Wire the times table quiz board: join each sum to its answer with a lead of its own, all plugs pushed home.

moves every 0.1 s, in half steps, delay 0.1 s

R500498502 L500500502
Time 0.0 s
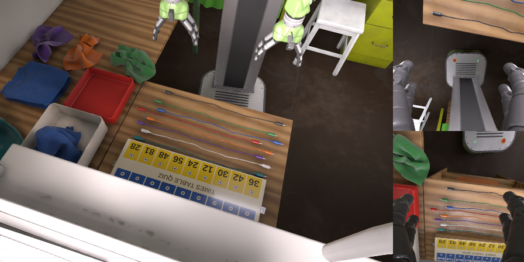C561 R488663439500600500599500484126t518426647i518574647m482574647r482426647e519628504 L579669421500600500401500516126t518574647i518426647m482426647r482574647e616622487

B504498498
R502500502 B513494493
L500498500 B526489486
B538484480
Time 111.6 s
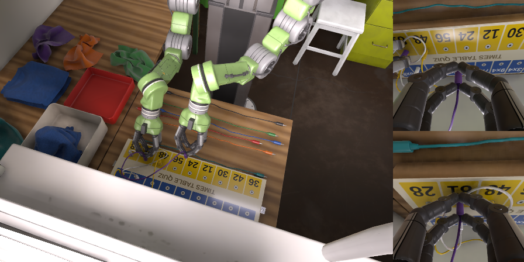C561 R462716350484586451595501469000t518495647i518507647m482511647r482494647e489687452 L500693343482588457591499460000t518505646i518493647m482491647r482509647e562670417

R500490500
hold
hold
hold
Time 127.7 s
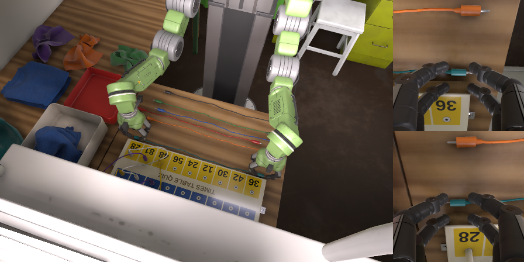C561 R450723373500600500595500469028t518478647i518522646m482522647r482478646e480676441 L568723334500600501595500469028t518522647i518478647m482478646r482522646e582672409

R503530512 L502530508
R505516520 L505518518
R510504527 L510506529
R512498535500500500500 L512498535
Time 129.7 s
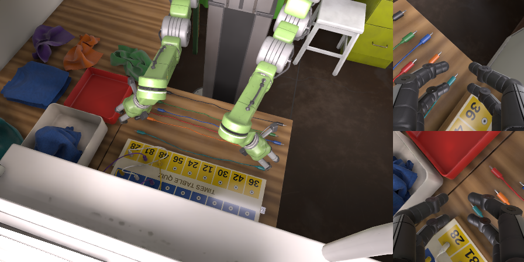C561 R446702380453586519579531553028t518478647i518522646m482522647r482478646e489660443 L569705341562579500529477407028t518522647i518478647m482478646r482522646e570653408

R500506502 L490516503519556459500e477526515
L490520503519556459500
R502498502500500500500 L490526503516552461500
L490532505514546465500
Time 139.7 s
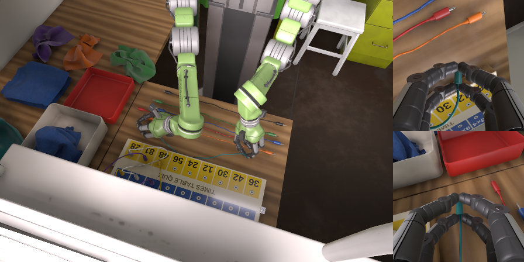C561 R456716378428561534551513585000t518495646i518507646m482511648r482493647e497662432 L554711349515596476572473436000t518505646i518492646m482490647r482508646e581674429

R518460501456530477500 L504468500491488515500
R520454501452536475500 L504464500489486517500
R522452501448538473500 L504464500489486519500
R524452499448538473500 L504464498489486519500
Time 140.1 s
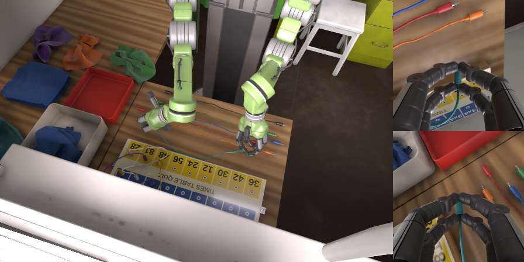C561 R460708377445579526570526567000t518495646i518507646m482511648r482493647e494660438 L555705349507595471579477443000t518505646i518492646m482490647r482508646e583674431

R526454498448538473500 L504464498489486519500
R526456498450538471500 L504466500489486519500
R528458496450536471500 L504466500491486519500
R536460492452536473500 L504466496491488517500
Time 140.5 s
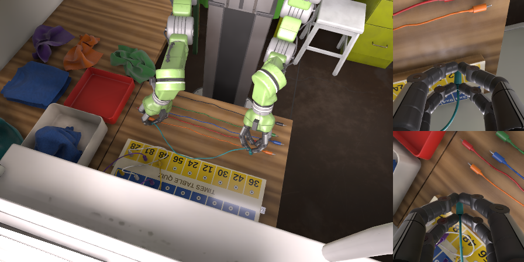C561 R466699376467594505589529534000t518495646i518507646m482511648r482493647e492662447 L555698348498593464587484453000t518505646i518492646m482490647r482508646e584676433

R551464483454532477500 L505468492491488517500
R568468472461528478500e509528511 L507472488491490515500e502502500
R592474458467524482500e506510504 L513478481493490512500e502498498
R611480447471522484500 L515482477493492510500
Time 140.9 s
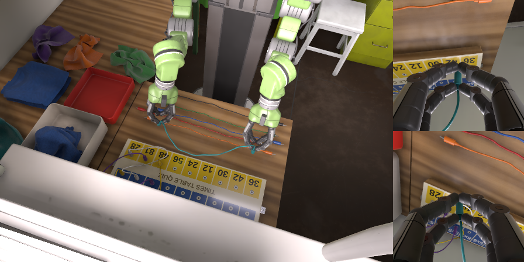C561 R477692372482596479598519504000t518495646i518507646m482511648r482493647e493669452 L556691346490590458592492462000t518505646i518492646m482490647r482508646e585676433

R620482438473518486500 L516484471495494508500
R624484434475516488500 L514488467495494508500
R618488427479514489500 L509496455496494508500
R605494419481512489500 L504504442496496506500
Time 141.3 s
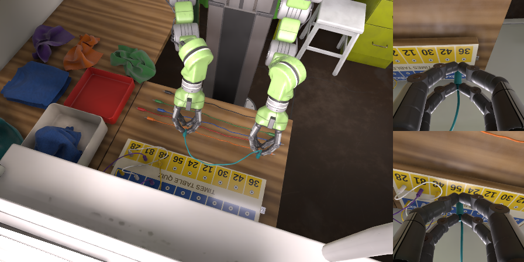C561 R501688359488592463599508487000t518495646i518507646m482511648r482493647e498672446 L559688340486588454594497466000t518505646i518492646m482490647r482508646e585676430

R585500417485508491500 L498518432496498504500
R565506422490504495500 L492532430496498502500
R542510437494502496500 L488546441
R523514454 L489554457
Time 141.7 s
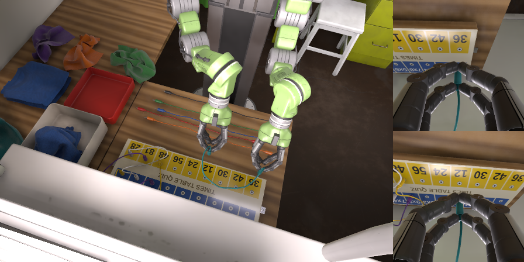C561 R519688342490589456598501480000t518495646i518507646m482511648r482493647e506671434 L559692326485586452595500469000t518505646i518492646m482490647r482508646e584677421

R509516475 L493558476
R501516490 L496554492
R496512498 L498540500
R496506500498500500500 L498526502
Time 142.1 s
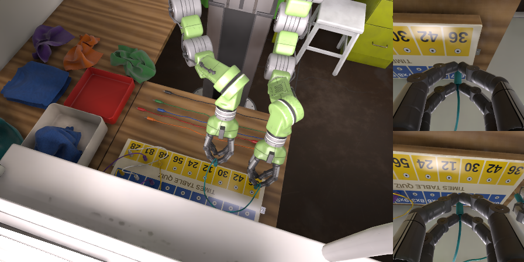C561 R523692335491589455598500479000t518495646i518507646m482511648r482493647e508671429 L558704319485586452595500469000t518505646i518492646m482490647r482508646e583680419

L498512502
L500504502
hold
hold
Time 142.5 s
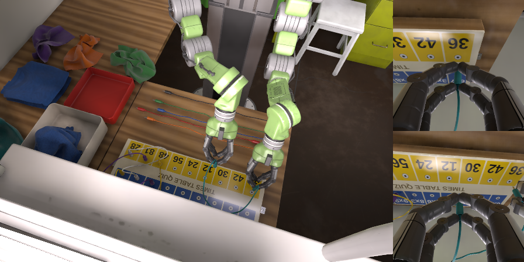C561 R522693335490588454598500479000t518495646i518507646m482511648r482493647e508671430 L558707319485586451595499469000t518505646i518492646m482490647r482508646e583681420

hold
hold
hold
R498498502
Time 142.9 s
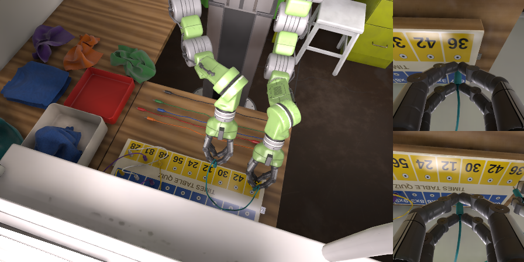C561 R522692335490588454598500479000t518495646i518507646m482511648r482493647e508671430 L558707319485586451595499469000t518505646i518492646m482490647r482508646e583681420

hold
hold
hold
hold
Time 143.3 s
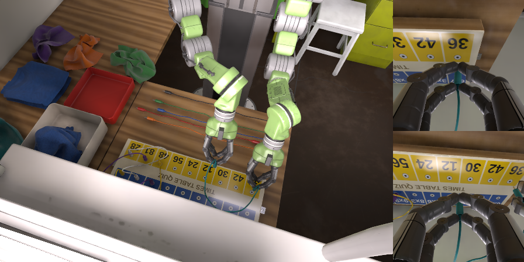C561 R522692335490588454598500479000t518495646i518507646m482511648r482493647e508671430 L558707319485586451595499469000t518505646i518492646m482490647r482508646e583681420

hold
R498500502 L498504502498498502500
L498510502498498504500
L498516504498500504500
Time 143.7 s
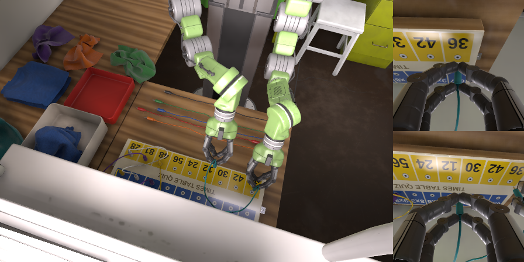C561 R522693335490588454598500479000t518495646i518507646m482511648r482493647e508671430 L558708319484586451595500469000t518505646i518492646m482490647r482508646e583681420

L498518504500500504500
L500518502
L500516502
L498512502
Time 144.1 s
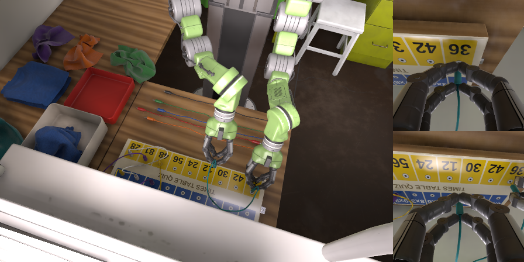C561 R522693335490588454598500479000t518495646i518507646m482511648r482493647e508671430 L557711319482585451595502470000t518505646i518492646m482490647r482508646e584683422

L498510502
hold
hold
hold
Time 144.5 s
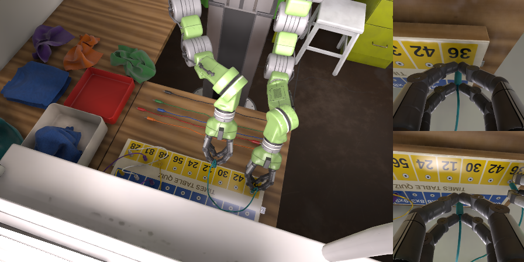C561 R522693335490588454598500479000t518495646i518507646m482511648r482493647e508671430 L557713319482585450595502470000t518505646i518492646m482490647r482508646e584683422

hold
L500506504
L500514504
L500522506500500500500
L500530506
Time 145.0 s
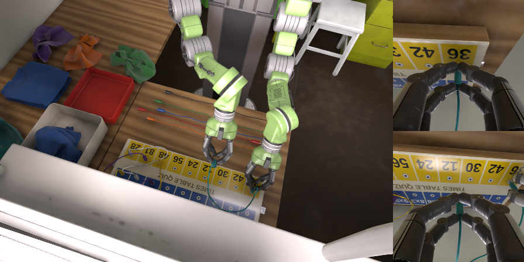C561 R522693335490588454598500479000t518495646i518507646m482511648r482493647e508671430 L557714319482585450595502470000t518505646i518492646m482490647r482508646e584684423

L500534506
L500538508
hold
hold
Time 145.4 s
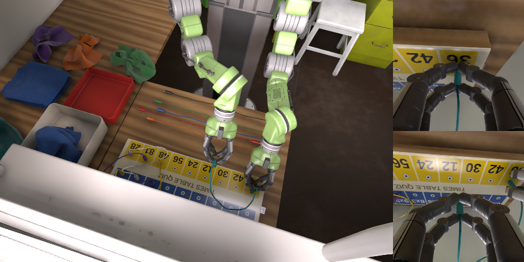C561 R522692335490588454598500479000t518495646i518507646m482511648r482493647e508671430 L557717320482584448595502470000t518505646i518492646m482490646r482508645e585685424

L500518504
L498506502
L498496500
L498488500
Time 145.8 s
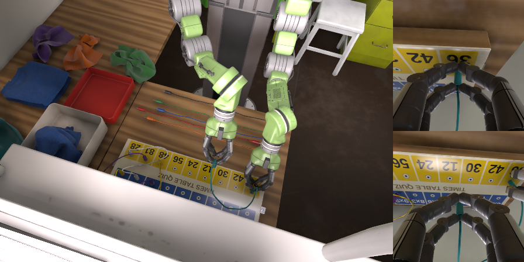C561 R522693335490588454598500479000t518495646i518507646m482511648r482493647e508671430 L557716320482584449595502470000t518505646i518492646m482490646r482508646e584685424

L498488500
hold
hold
hold
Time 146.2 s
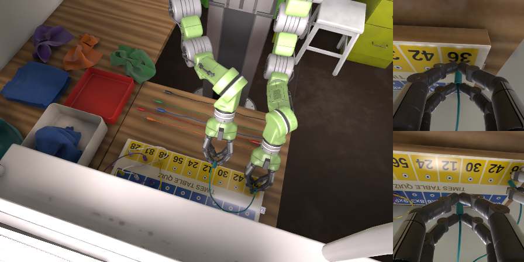C561 R522693335490588454598500479000t518495646i518507646m482511648r482493647e508671430 L557715319482585451595502470000t518505646i518492646m482490647r482508646e584684423

L500496502
hold
Lt500499499i500502498m500504498r500496498
R500498500 Lt500506500i500496499m500498499r500503499
R501498490498502500500 L500496502t500513500i500489500m500491500r500510500
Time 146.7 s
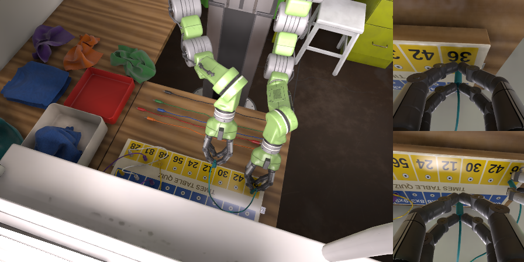C561 R522693335490588454598500479000t518495646i518507646m482511648r482493647e508671430 L557715319482585451595502470000t518506646i518492646m482491647r482508646e584684423

R503496476498504500500 Lt500514500i500487501m500489500r500512500
R503496450496506500500 L500494504t500510501m500490501r500510501
R505496422494510502500 L500488506
R506506409492512502500 L503476514m500498500
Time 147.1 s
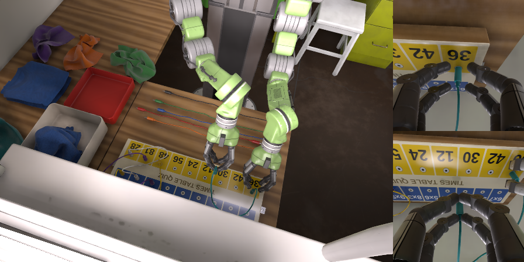C561 R523692327488588453597500476000t518495646i518507646m482511648r482493647e509669425 L557714319482585450595502470024t518520646i518480646m482480647r482519646e584684423

R507520417492510500500 L505458522
R504538442494506500500 L508440526
R502552468 L509428523500502500500
R501556488 L510428503502504498500
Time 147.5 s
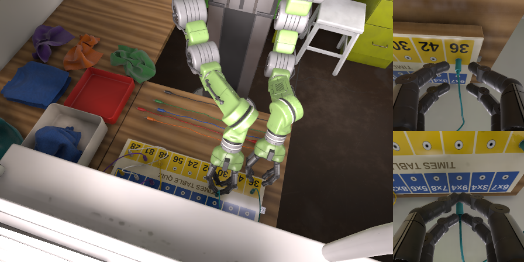C561 R524698311484586452595501470000t518495646i518507646m482511648r482493647e512663414 L559705323482585450595502470026t518521647i518479646m482479647r482521647e585682424

R498546498 L510442467504508496500
R498530502 L508458431506510496500
R498516502 L506472407508512496500
R500506502 L505482414506512496500
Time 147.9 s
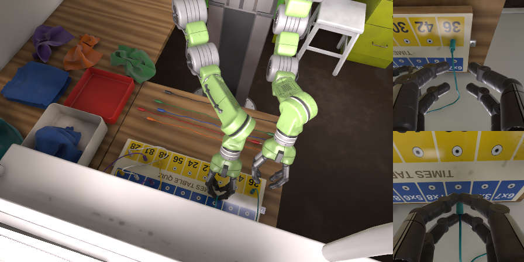C561 R524706310484586451595500470000t518495646i518507646m482511648r482493647e512665414 L561694315481587454593501464026t518521647i518479646m482479647r482521647e584677414

L504486436502508496500
L502490466500504498500
L501492488
hold
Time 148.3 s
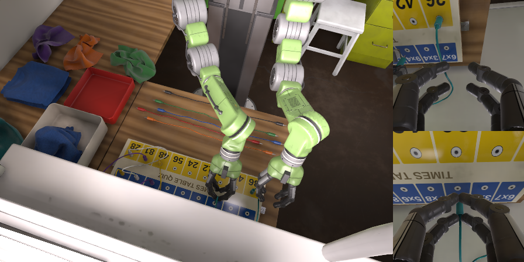C561 R524707310484586451595500470000t518495646i518507646m482511648r482493647e512665414 L562692302481588457591500459026t518521647i518479646m482479647r482521647e583670399

hold
hold
L498500502
hold
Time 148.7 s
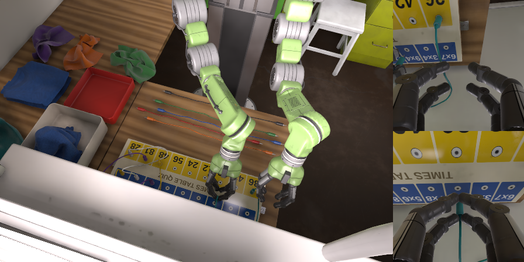C561 R524707310484586451595500470000t518495646i518507646m482511648r482493647e512665414 L562692302481588457591500460026t518521647i518479646m482479647r482521647e583670399

L496498504
L496498504
hold
hold
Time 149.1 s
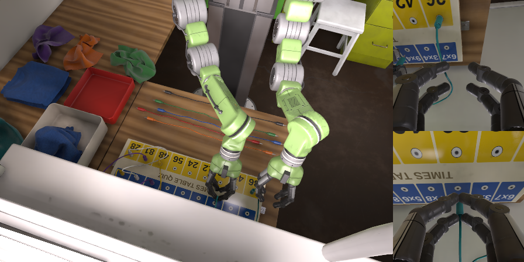C561 R524707310484586451595500470000t518495646i518507646m482511648r482493647e512665414 L562692302481588457591500460026t518521647i518479646m482479647r482521647e583670399

R498504502
R496510502500502500500
R494516502
R494518502
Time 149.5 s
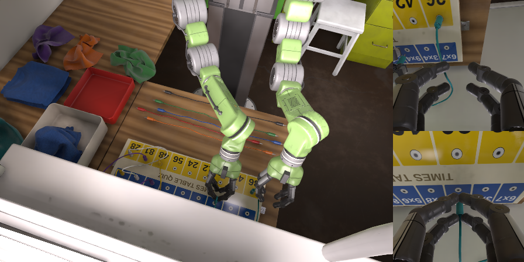C561 R524709310484586451595500469000t518495646i518507646m482511648r482493647e512666414 L562692302481588457591500460026t518521647i518479646m482479647r482521647e583670399

R496520502
R498518504
R500514504
R500510502
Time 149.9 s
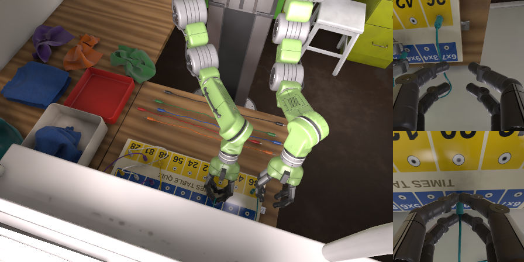C561 R523713310484586451595500469000t518495646i518507646m482511647r482493647e512667415 L562692302481588457591500460026t518521647i518479646m482479647r482521647e583670399

hold
R498504504
hold
hold
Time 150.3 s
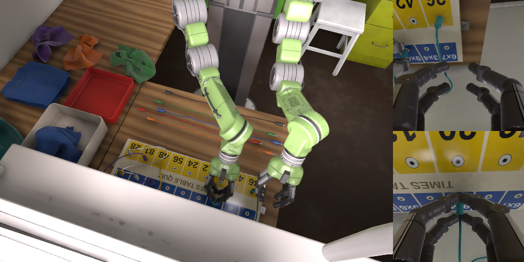C561 R524713310484585450595500469000t518495646i518507646m482511647r482493647e512667415 L562692302481588457591500460026t518521647i518479646m482479647r482521647e583670399

hold
R498508504
R498516504
R500524506
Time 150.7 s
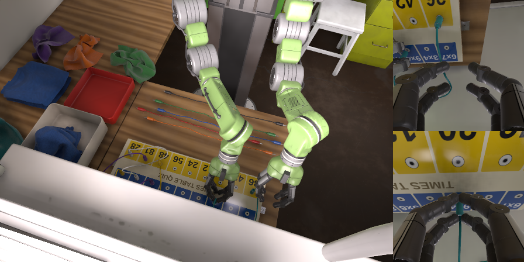C561 R524714310484585450595500469000t518495646i518507646m482511647r482493647e512667415 L562692302481588457591500460026t518521647i518479646m482479647r482521647e583670399

R500532508
R499536510
R499540510
R498536506
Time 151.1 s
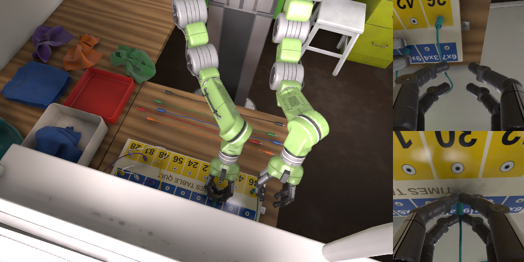C561 R524716310484584449595500469000t518495646i518507646m482511647r482494646e512668416 L562692303481588457591500460026t518521647i518479646m482479647r482521647e583670399

R498530506
R498520506
R496508504
R496498502
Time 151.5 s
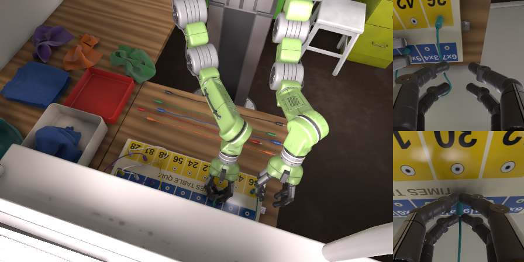C561 R524716310484584449595500469000t518495646i518507646m482511647r482493646e512668416 L561692303481588457591500460026t518521647i518479646m482479647r482521647e583670399

R496490502
R498490502
hold
hold
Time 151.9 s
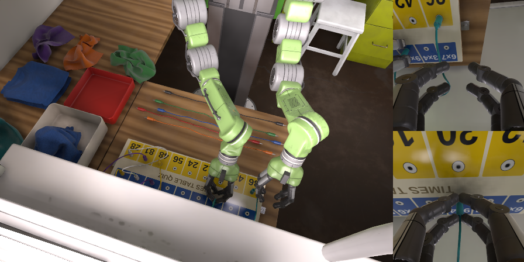C561 R524716310484586451595500469000t518495646i518507646m482511647r482493647e512668415 L562692302481588457591500460026t518521647i518479646m482479647r482521647e583670399

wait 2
Ri500496498m500493497r500507497
Rt500497499i500501499m500498498r500500498 L500500506500502498500
R498494502t500489500i500509500m500506499r500491499 L500500508
Rt500485501i500513501m500510500r500486500 L501498510
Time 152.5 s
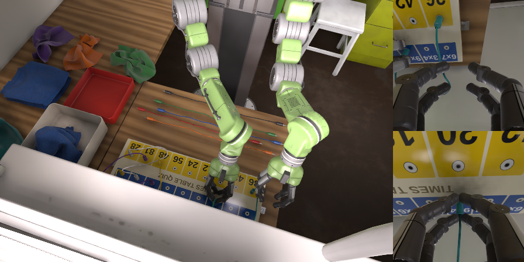C561 R524715310484586451595500469000t518494646i518508646m482511647r482493647e512667415 L562692302481588457591500459026t518521647i518479646m482479647r482521647e583670399

R498492506t500488501i500512501m500510501 L503498512502500498500
R501484510m500506500 L503500512
R505468518r500497500 L503500512502502498500
R506452526i500501500 L503498514
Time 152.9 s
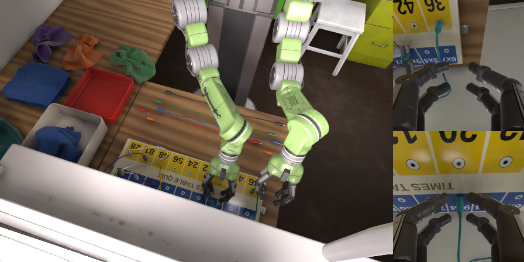C561 R524713311484586451595500469025t518480647i518520647m482520647r482480647e512667415 L562693304482589458591499459026t518521647i518479646m482479647r482521647e583670400

R502440538504498502500 L505498514500502498500
R495436550510492505500 L503500514
R480444561521484511500 L503500512500500498500
R462460572531478514500 L503500512502500498500
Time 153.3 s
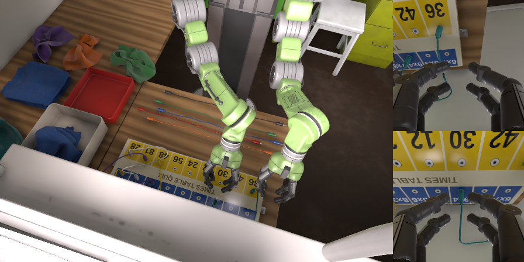C561 R524702318484587453596502471026t518479647i518521647m482521646r482479647e511668419 L563693307482589458591498458026t518521647i518479646m482479647r482521647e583671402

R443478580541472519500 L503498512502502498500
R431492586550466525500 L503500514502502496500
R427500589556460529500 L505500520504504492500
R425502589558460528500 L510500527505508488500
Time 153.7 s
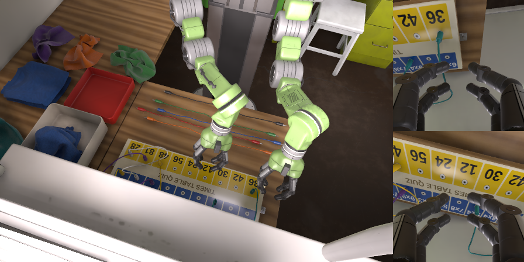C561 R516697332481593469598517489026t518479647i518521647m482521646r482479647e508665422 L564693308483590459590498457026t518521647i518479646m482479647r482521647e583671403

R427504587556460529500 L517498541511516477500
R427504587556462529500 L521498555514524467500
R427508587556460529500 L526500571519530455500
R429514587556460529500 L531504582523534446500
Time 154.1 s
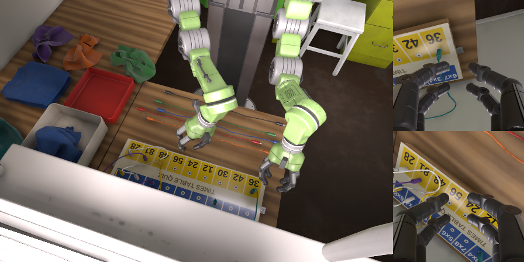C561 R498698352464593500589534532026t518479647i518521647m482521646r482479647e505657426 L568693317493594466584487447026t518521647i518479646m482479647r482521647e583669406

R429520585558460528500e493462524 L534506590525536444500e491484521
R431526584558462528500 L534512592526536442500
R433530582556460529500 L532520590525534444500
R435536582554460529500e494530540 L531530588523532448500
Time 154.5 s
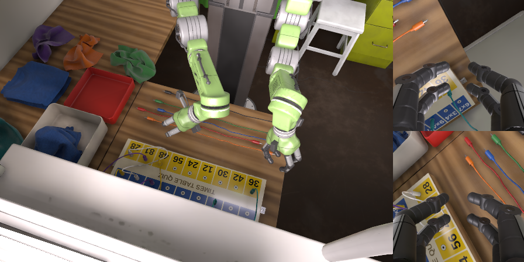C561 R483701369444580521568530567026t518479647i518521647m482521646r482479647e503650432 L575694334523595480560470426026t518521647i518479646m482479647r482521647e581666415

R439536578552462527500e493546545 L527528575519526459500
R442542574548466525500 L520530557516520469500
R454542561539472522500 L512526535511512481500
R465540548531478516500 L507522520505506490500
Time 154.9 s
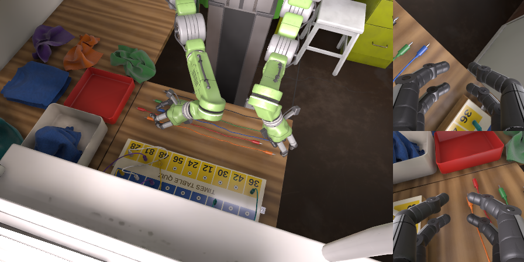C561 R470708385424559528542512590026t518479647i518521647m482521646r482479647e501657442 L581700350546587485534467412026t518521647i518479646m482479647r482521647e582666427

R476530532519486511500 L502510508
R487520519508492507500
R495510508
hold
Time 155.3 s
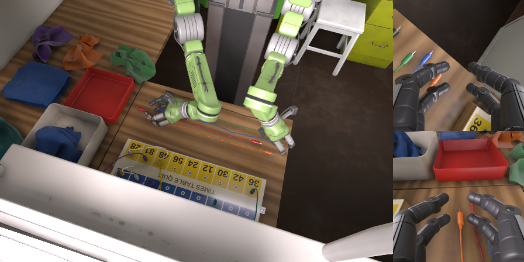C561 R464714392417548527531501595026t518479647i518521647m482521646r482479647e500661447 L582703352550585486530468410026t518521647i518479646m482479647r482521647e582667429

hold
R500500502502500500500
hold
hold
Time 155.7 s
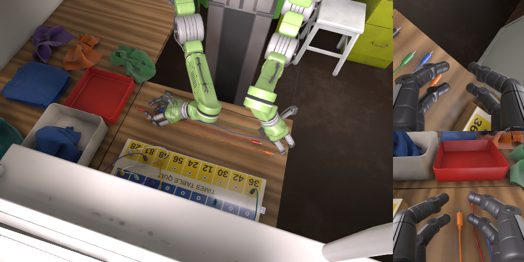C561 R464715392416547527531500595026t518479647i518521647m482521646r482479647e500661447 L582703352550586486530468410026t518521647i518479646m482479647r482521647e582667429

R500498502
hold
L502498502
hold
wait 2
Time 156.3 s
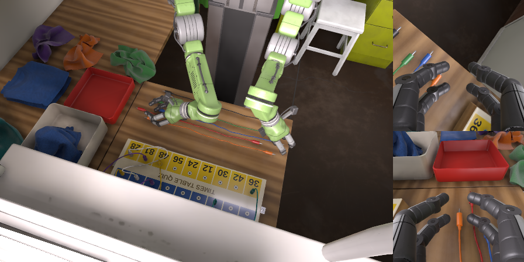C561 R464715392416547527531500595026t518479647i518521647m482521646r482479647e500661447 L583703352550586486530468410026t518521647i518479646m482479647r482521647e582667429

R500510502t500505500i500495500m500496500r500506500
R498522504
R496534504i500495500m500496500
R496542504t500506498i500492497m500492498r500508497
R498540504t500501500i500499500m500498500r500501500
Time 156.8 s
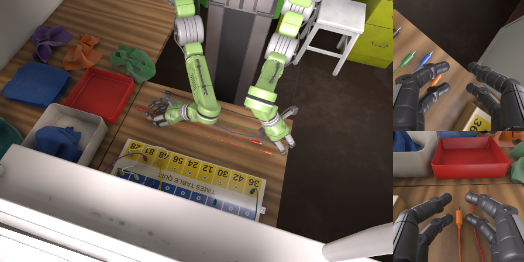C561 R464719393416547527531500595017t518484647i518517647m482517646r482484647e500664446 L583703352550586486530468410026t518521647i518479646m482479647r482521647e582667429

R500532502r500499500
R500522502
R500514502
R500506502
